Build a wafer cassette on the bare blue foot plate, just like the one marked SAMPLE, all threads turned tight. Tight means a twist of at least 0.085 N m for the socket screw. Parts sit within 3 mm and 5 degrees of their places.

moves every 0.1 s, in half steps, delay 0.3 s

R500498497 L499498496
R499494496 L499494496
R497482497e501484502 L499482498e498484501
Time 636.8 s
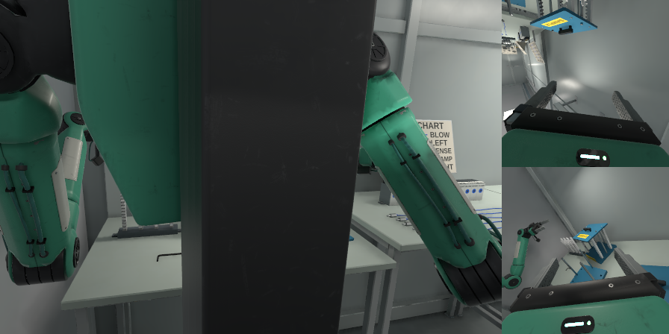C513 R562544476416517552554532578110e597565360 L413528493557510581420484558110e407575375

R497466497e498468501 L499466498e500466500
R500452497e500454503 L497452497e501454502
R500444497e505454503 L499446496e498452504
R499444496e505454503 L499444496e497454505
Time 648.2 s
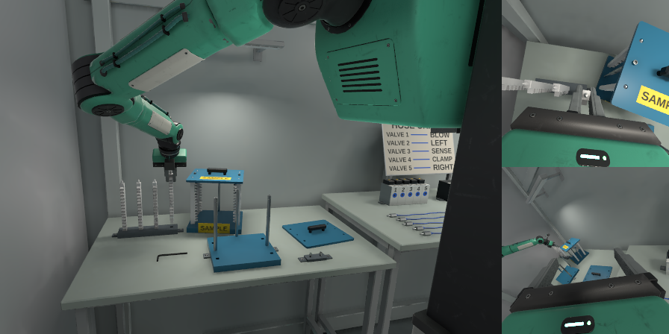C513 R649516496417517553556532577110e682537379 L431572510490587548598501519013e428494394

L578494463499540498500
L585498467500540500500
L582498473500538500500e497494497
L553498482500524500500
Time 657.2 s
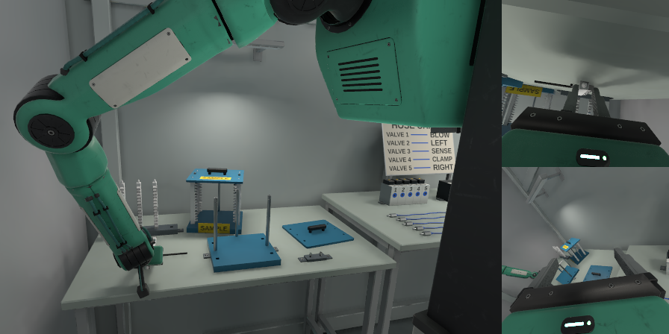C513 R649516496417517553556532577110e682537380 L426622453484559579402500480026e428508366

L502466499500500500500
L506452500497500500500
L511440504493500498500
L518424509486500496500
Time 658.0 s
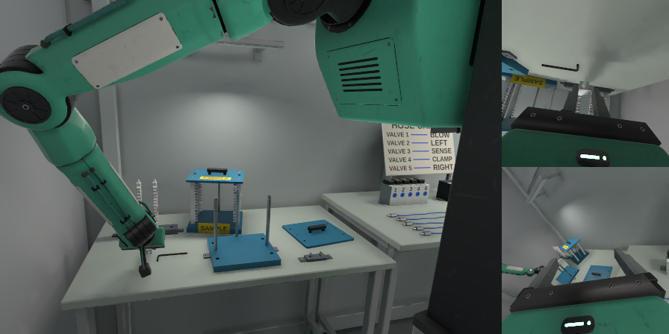C513 R649516496417517553556532577110e682537380 L428606454484565574402500479026e420492363

L533394511475500495500e484420503
L533396511474498494500e488426505
L534394513474498494500e493440504
L533394511474500494500e495444504
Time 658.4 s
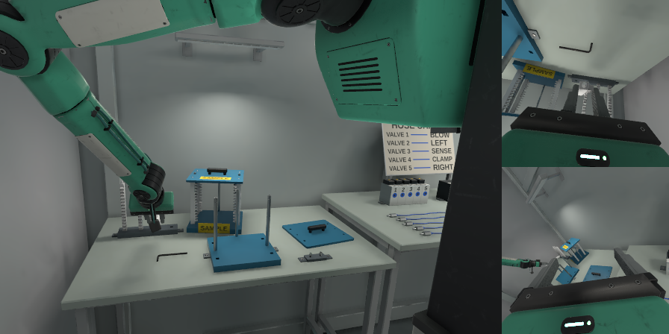C513 R649516496417517553556532577110e682537380 L435585457487577562402500479026e415473364

L533396511475500495500e498452510
L533392511475500495500e499458511
L534392513474500494500e499466517
L534392513475500492500e504460526
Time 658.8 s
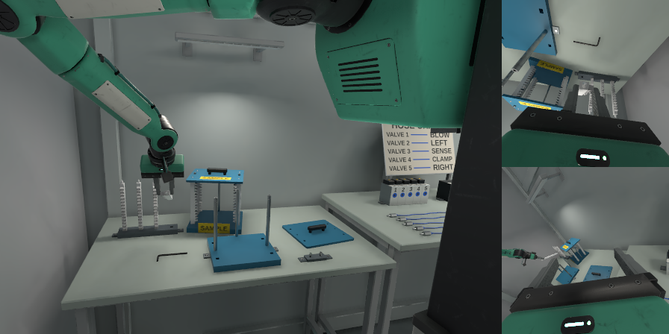C513 R649516496417517553556532577110e682537380 L442563459491588546402501478026e414461365

L536396514476498494500
L542408519475498495500
L555426524475500495500
L571450534475500495500
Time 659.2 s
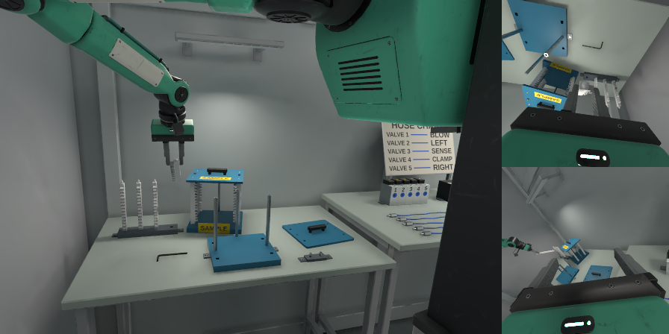C513 R649516496417517553556532577110e682537379 L449542462495595530402502478026e414453369

L583472542475498495500e532472615
L593488547475498495500e543480628
L597492549475498495500e549488623
L601496548476500494500e557496620
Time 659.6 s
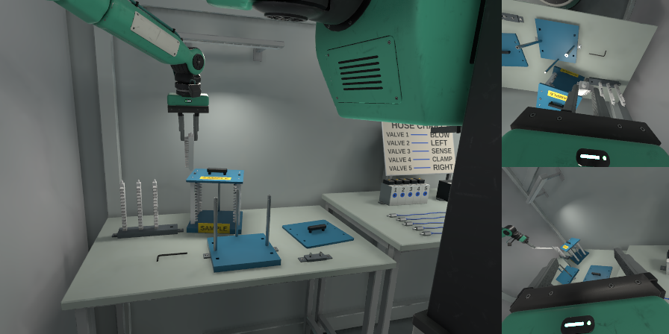C513 R649516496417517553556532577110e682537379 L461529467499599512403502478026e418446387

L601498548476500494500
L598498548476500494500
L597500546476500494500
L587512541476498494500e577524594
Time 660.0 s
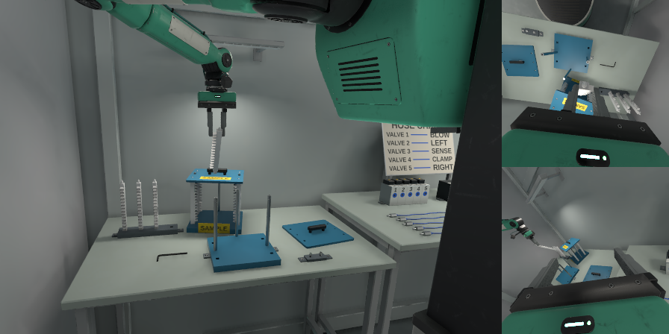C513 R649516496417517553556532577110e682537379 L481528478503600493403501477026e430445412

L577530535478498495500e577532584
L558554525478500495500e569550570
Re503504503 L544576515476500494500e563566556
L531592508476498494500e560576546
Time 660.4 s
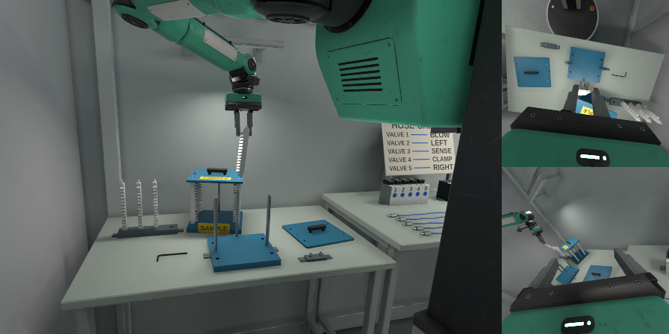C513 R649516496417517553556532577110e682537379 L500530488507597475403501476026e445450432

Re504506505 L522600505476498494500e563584541
L521600506478500495500e569586536
L521598503481500496500e575584533
L517588499483500496500
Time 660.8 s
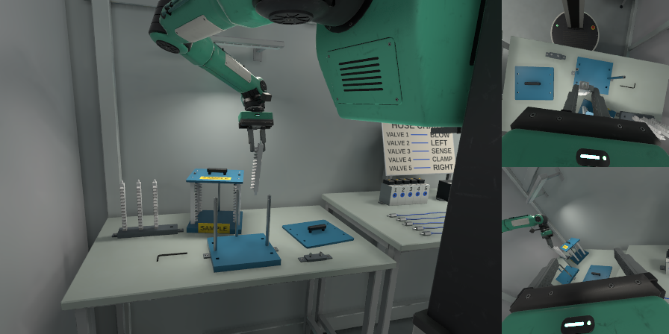C513 R649516496417517553556532577110e682538380 L509547492511590458403500475026e458466442

L511570501487500498500
L506548500493500498500
L503530497
L497514497500500500500
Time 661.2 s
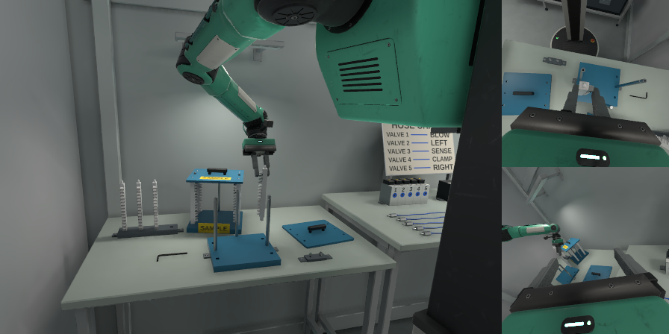C513 R649516496417517553556532577110e682537379 L514566493514582445403500475026e472481447

hold
hold
L500498497
hold
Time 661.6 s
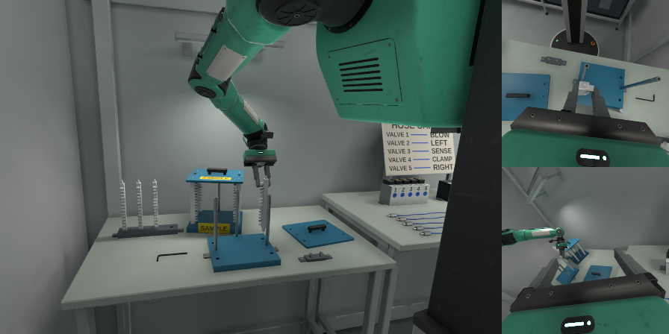C513 R649516496417517553556532577110e682537379 L514572493515581443403500475026e475485447

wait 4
L496498495
hold
hold
hold
L499502498
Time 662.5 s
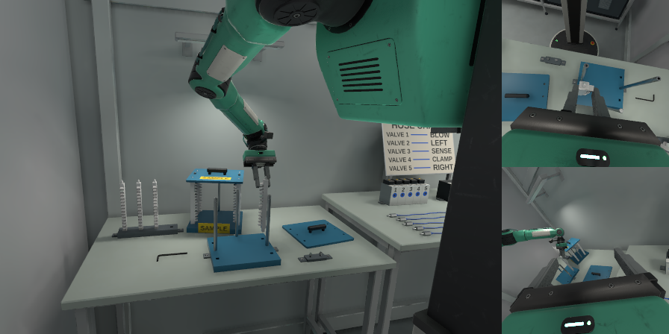C513 R649516496417517553556532577110e682537379 L514572493515581443403500475026e475485447

L497508497
L499516496
L499520496
L499522496
L499520496e517510504
